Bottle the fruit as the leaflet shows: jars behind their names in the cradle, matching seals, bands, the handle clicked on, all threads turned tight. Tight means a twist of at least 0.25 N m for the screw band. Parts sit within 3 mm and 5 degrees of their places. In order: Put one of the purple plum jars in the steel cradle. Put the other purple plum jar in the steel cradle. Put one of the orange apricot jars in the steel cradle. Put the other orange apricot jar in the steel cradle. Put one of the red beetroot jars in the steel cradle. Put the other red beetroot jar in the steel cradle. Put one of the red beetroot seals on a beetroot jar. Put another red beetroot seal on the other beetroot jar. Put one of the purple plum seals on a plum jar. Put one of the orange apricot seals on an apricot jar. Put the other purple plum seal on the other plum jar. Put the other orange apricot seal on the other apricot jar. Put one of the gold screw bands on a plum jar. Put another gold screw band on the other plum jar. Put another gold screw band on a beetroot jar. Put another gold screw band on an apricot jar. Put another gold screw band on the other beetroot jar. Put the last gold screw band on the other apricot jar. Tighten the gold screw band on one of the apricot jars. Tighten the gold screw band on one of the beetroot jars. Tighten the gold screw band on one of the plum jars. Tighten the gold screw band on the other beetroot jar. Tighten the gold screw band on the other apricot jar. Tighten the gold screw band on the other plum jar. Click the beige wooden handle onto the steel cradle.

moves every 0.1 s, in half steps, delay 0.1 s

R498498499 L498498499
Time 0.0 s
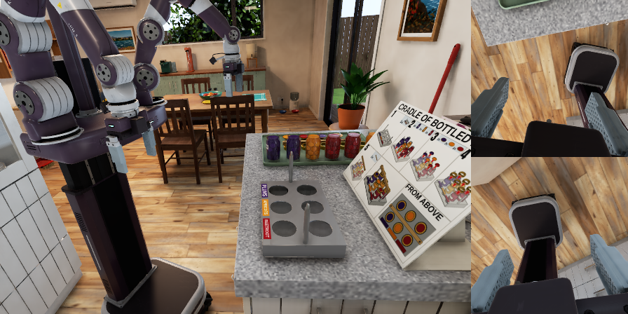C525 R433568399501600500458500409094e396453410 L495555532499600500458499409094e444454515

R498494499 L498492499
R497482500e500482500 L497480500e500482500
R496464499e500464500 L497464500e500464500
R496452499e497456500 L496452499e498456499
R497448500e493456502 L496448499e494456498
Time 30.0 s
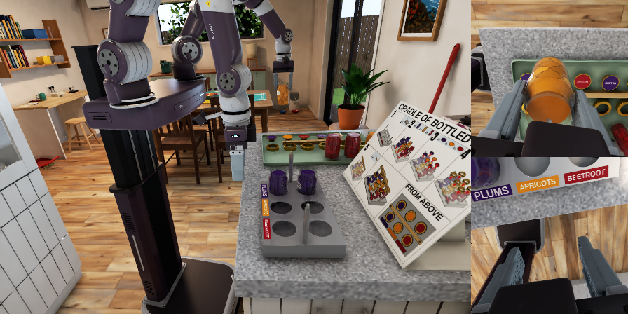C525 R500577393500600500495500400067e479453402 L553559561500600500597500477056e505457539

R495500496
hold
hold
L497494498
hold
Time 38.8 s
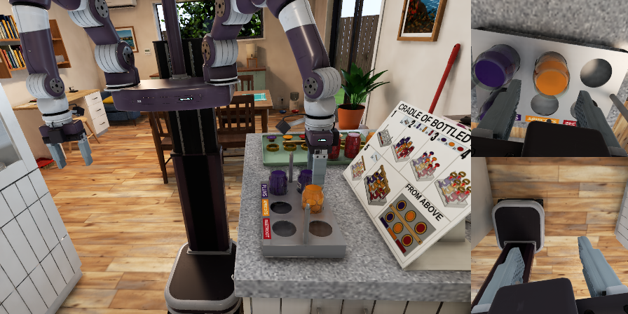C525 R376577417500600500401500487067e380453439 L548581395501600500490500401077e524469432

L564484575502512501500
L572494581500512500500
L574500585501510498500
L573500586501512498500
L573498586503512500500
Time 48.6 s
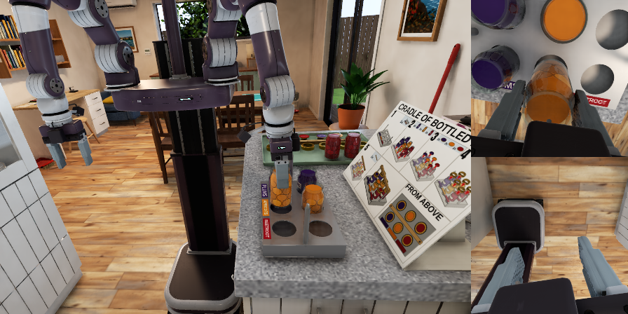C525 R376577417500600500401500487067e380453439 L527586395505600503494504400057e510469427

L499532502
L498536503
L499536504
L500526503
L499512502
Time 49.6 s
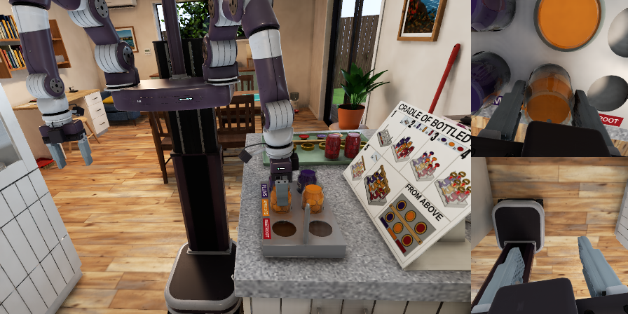C525 R376577417500600500401500487067e380453439 L527599395506600504494504400057e512479423

L498500503
hold
L500496503
L500484503
L499470502
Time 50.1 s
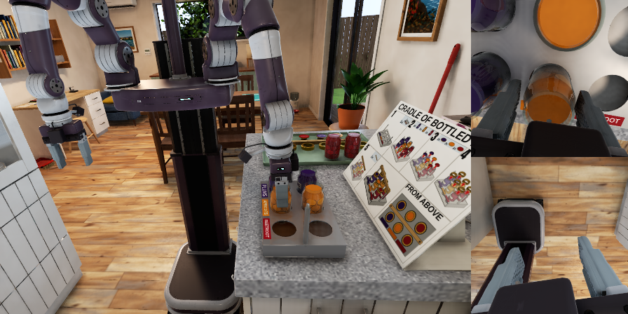C525 R376577417500600500401500487067e380453439 L527598395506600504493504400067e511479423

L499454502499502502500
L499440502498502503500
L501424506497504508500
L506420515496508509511
L524442538498510506500
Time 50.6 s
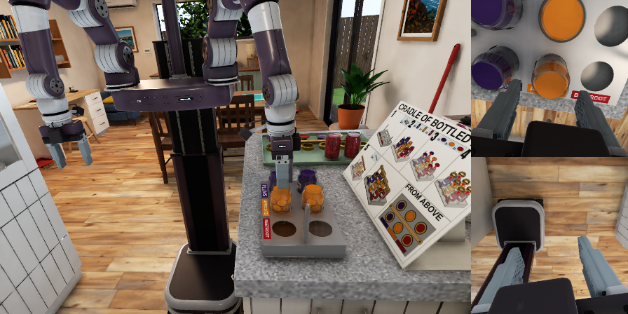C525 R376577417500600500401500487067e380453439 L527583396502600501491501400067e511468428

L545468563500512503500
L559486581502512501500
L565496591502512501500
L567498595501512498500
L564498595501512498500
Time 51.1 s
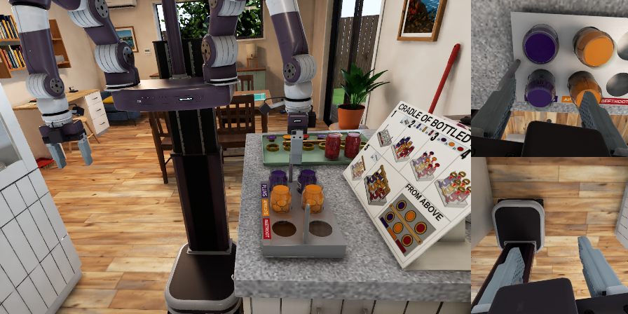C525 R376577417500600500401500487067e380453439 L541577415500600499480499402078e519459441

L562498594501512498500
L566498596503512500500
L565500593503512500500
L565500593502512497500
L565498593502512497500
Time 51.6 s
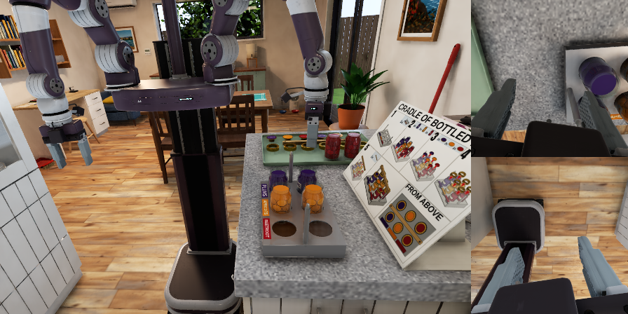C525 R376577417500600500401500487067e380453439 L559577439499600499468499405078e531457456

L567498595501512498500
L565498593501512498500
L564498595503512500500
L566498596504512498500
L566498596502512497500
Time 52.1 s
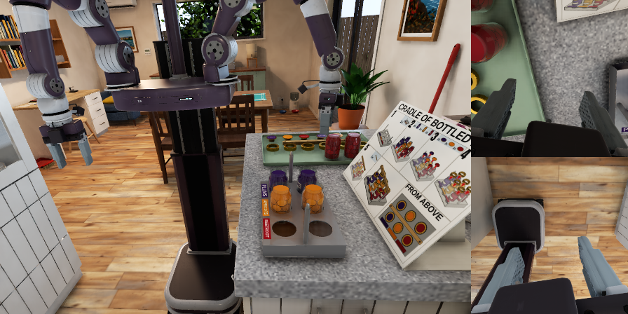C525 R376577417500600500401500487067e380453439 L577576464499600499458499409078e541459472

L564500595501512498500
L562504591503514500500
L546520569503512500500
L530536547502512497500
L515540524502510497500
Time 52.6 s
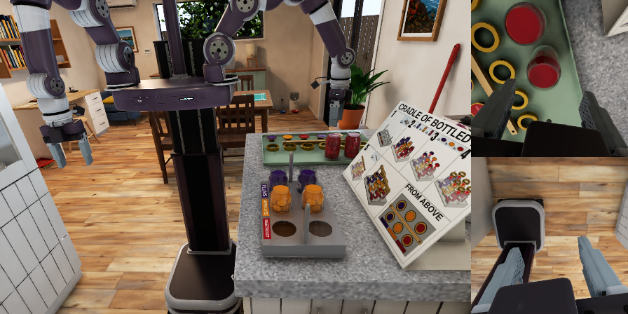C525 R376577417500600500401500487067e380453439 L592579485499600499447499415078e549466485

L504536508501506498500
L499520502
L497506500501502498500
hold
hold
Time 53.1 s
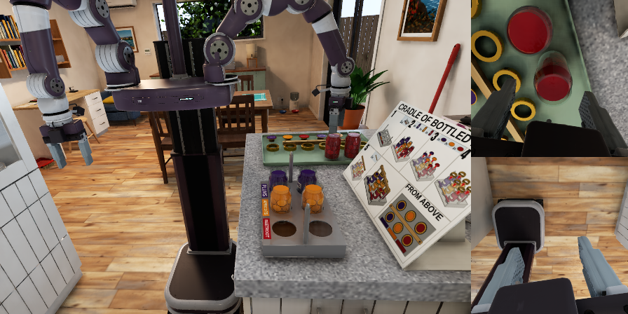C525 R376577417500600500401500487067e380453439 L594586487500600500443500418078e553472487

L496504499
L493512500
L491524498
L491534498
L494542498
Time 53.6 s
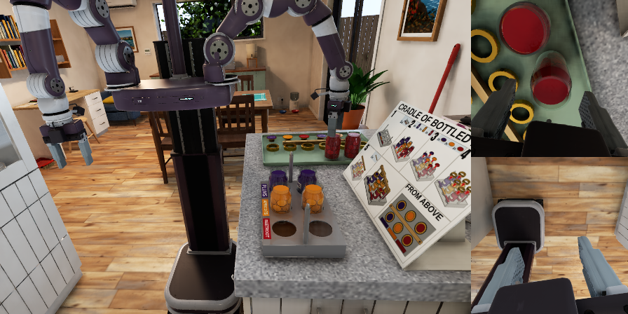C525 R376577417500600500401500487067e381453439 L592590487500600500443500418078e553474487

L496544499
L497532500
L499516502500500500472
hold
L499500502498502499500
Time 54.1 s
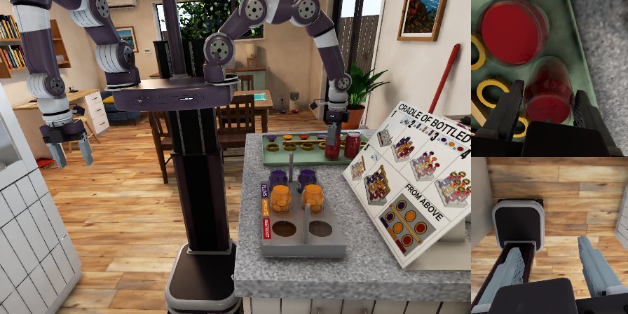C525 R376577417500600500401500487067e380453439 L592599486500600500443500418057e556481486

hold
hold
hold
L499490502501500498490
L497478500
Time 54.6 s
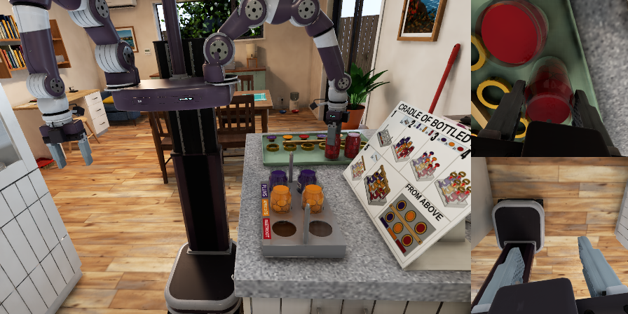C525 R376577417500600500401500487067e380453439 L592599486500600500443500418057e556482487

L497452500500498500500
L496426502500496500500
L498402503500494500500
L497390500500492500500
L498388499500492500500
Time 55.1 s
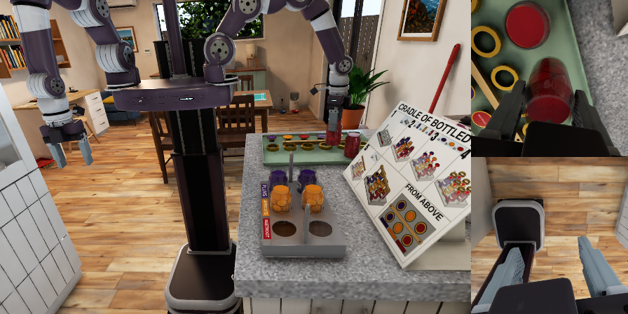C525 R376577417500600500401500487067e380453439 L592581487501600500446501416056e551470486

L498392496500490500500
L491414478499490502500
L479438454499492502500
L469466427500492500500
L462486407500490500500
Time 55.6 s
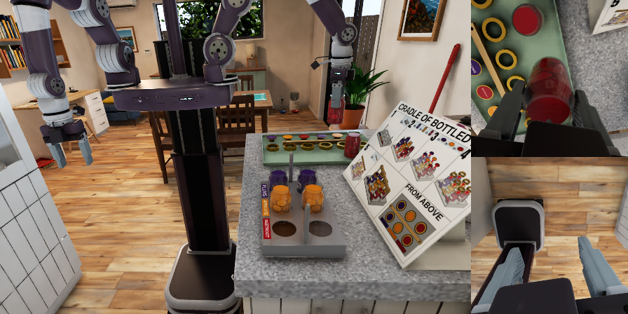C525 R376576417500600500401500487067e380453439 L589559479500600500453500412056e540454484

L459496397500490500500
L458496396499492502500
L458496399497492500500
L457496401497490500500
L455496399497490500500
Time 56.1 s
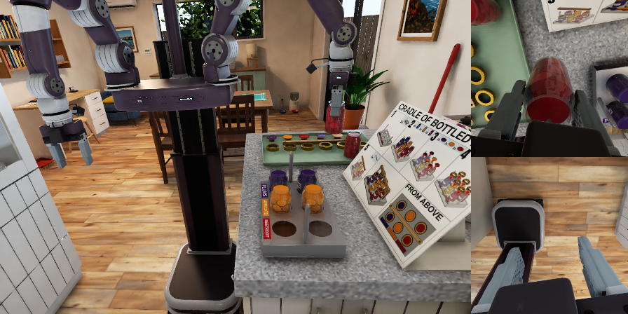C525 R376577417500600500401500487067e381453439 L578559452501600501461501408056e534451470

L455496399497492500500
L457496401499492502500
L458496399500490500500
L459494397498490499500
L458494399497492500500
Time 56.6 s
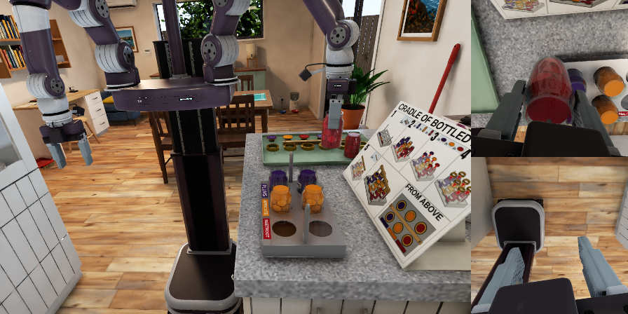C525 R376577417500600500401500487067e381453439 L567560424500600502469502405056e529452455

L457496401497492500500
L457496401497490500500
L457494401497490500500
L458496399497492500500
L460496400498492499500
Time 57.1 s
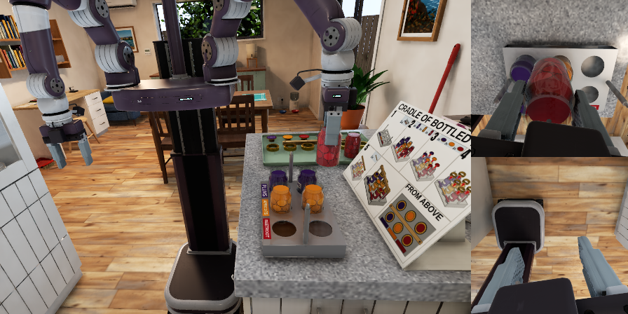C525 R376577417500600500401500487067e381453439 L557559399500600501477501403056e523458440

L458498402498490499500
L462506414497490500500
L471518431497492500500
L483538460497492500500
L492558487498490499500
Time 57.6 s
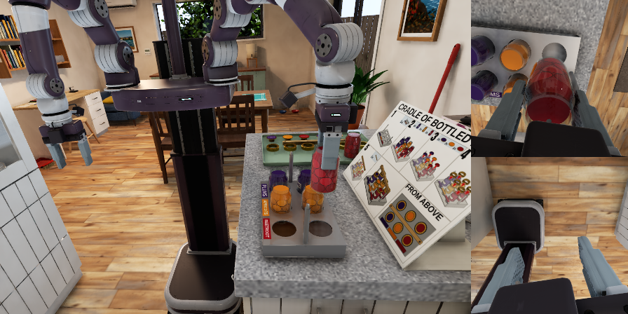C525 R376577417500600500401500487067e381453439 L547563373500600501486501401056e519469426

L498568499498490499500
L499568502498492499500
L499554502498494499500
L498538503498496499500
L498516503
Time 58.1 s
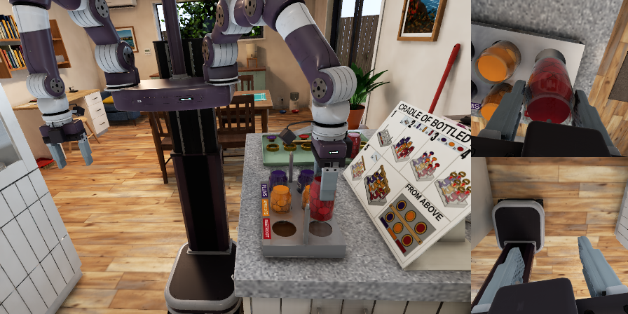C525 R376577417500600500401500487067e380453439 L546580372500600501493501400056e520481422

hold
hold
hold
L499496502
L499500502
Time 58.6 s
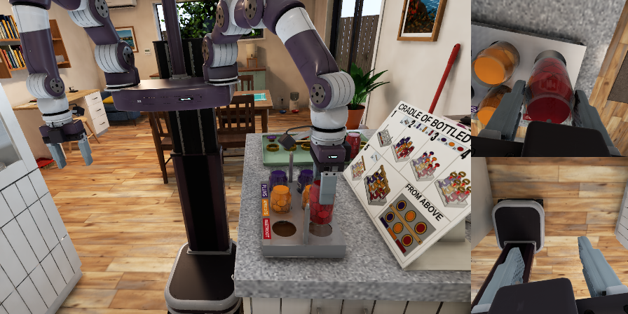C525 R376577417500600500401500487067e380453439 L546583373501600500494500400056e521482421

L499508502
L499518502
L499526502499500502500
L499532502
L499532502
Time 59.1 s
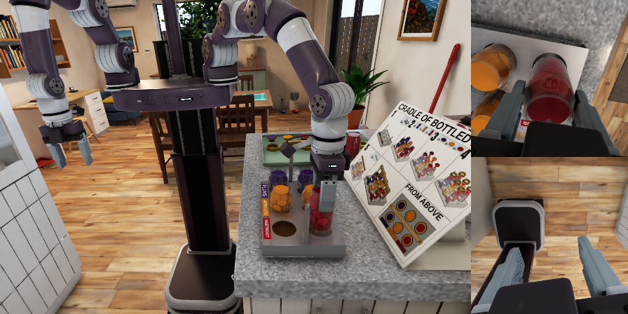C525 R376577417500600500401500487067e380453439 L547588372500600500494500400056e521486420

L498534503
L498536503
L498530503
L498518503
L498506503
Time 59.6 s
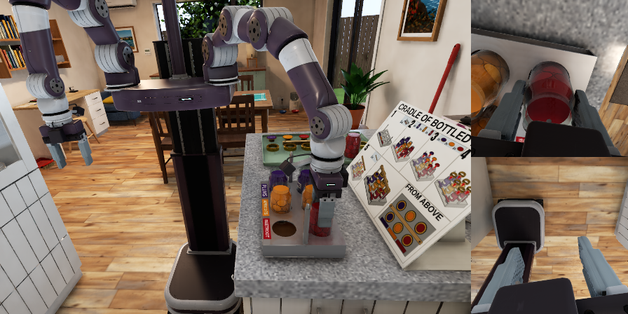C525 R376577417500600500401500487067e380453439 L547599372500600500494500400056e522494419

hold
hold
hold
L499502502500500500510
L499500502500502500500
hold
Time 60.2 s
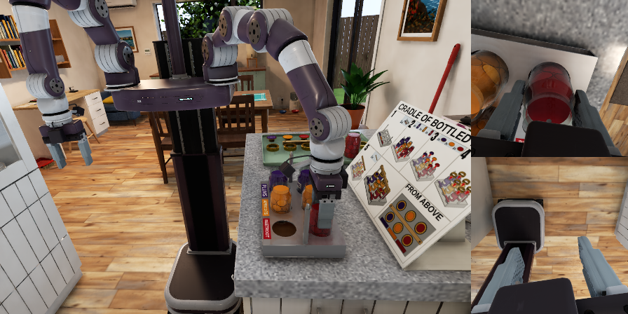C525 R376577417500600500401500487067e380453439 L546599372500600500494500400067e522496418

L500494503500500500500
L499486504
L498472503
L498456503
L499442502500502500500
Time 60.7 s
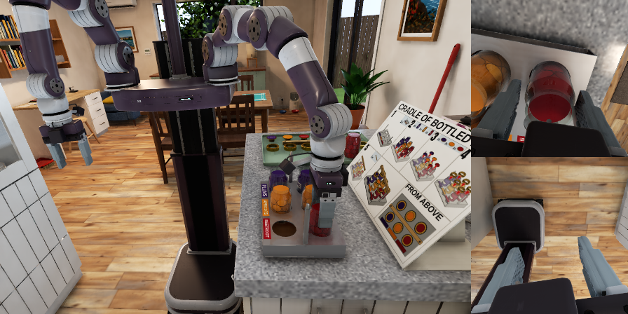C525 R376577417500600500401500487067e380453439 L547596373500600500493500400066e522493419

L499426504500504500500
L504420511500506500511
L518434533500508500500
L532460561502510501500
L543480579502510501500
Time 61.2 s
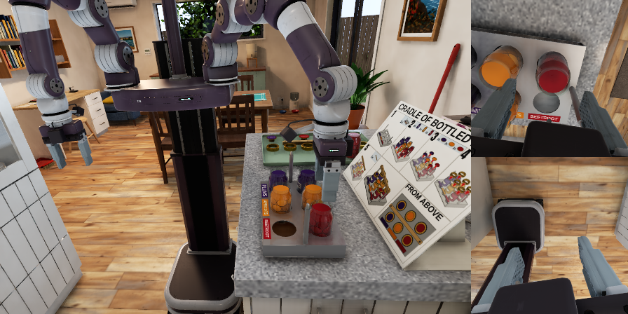C525 R376577417500600500401500487067e381453439 L548579375500600499489499401077e522478424

L552492591502510501500
L553498597503512500500
L552500598501512498500
L551498595501510498500
L553498597503510500500
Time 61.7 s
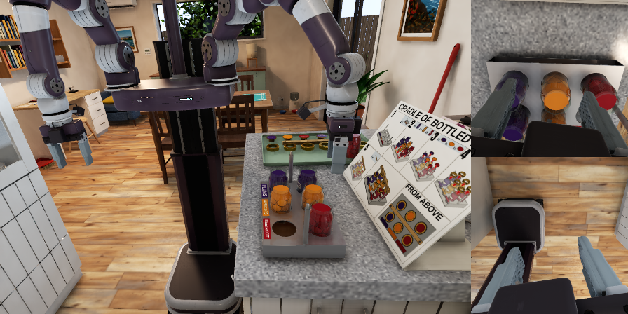C525 R376577417500600500401500487067e380453439 L562577399500600499478499402077e530469436

L553498597503510500500
L553500597502510501500
L553498597500510500500
L552498598501510498500
L552498598501510498500
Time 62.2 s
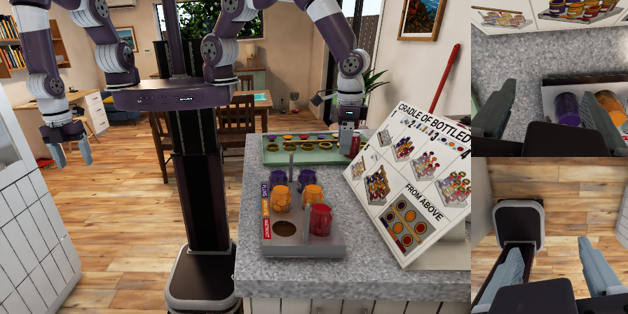C525 R376577417500600500401500487067e380453439 L577576424499600499469499405077e539466451

L552500598503510500500
L553500597503510500500
L551498595501510498500
L552498598501512498500
L552498598501512498500
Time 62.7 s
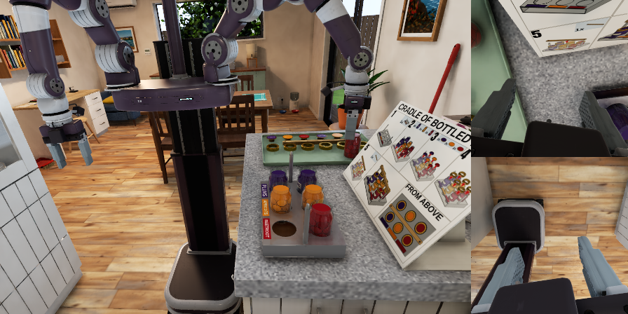C525 R376577417500600500401500487067e380453439 L592576450499600499459499409077e548467466

L552498598501510498500
L553498597503510500500
L551500595503510500500
L549504591501510498500
L538520570501510498500
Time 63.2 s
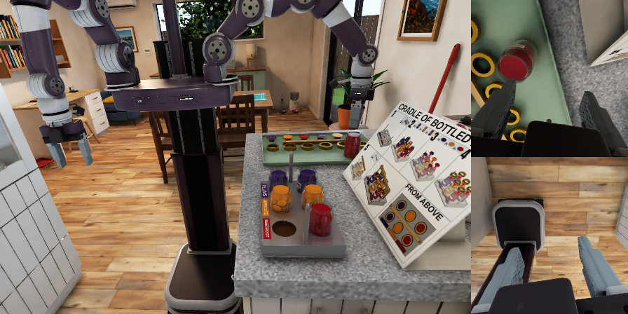C525 R376577417500600500401500487067e380453439 L606576476499600500450499413077e555473480

L524536545501510498500
L509542522501508498500
L502536507501506498500
L499520502
hold
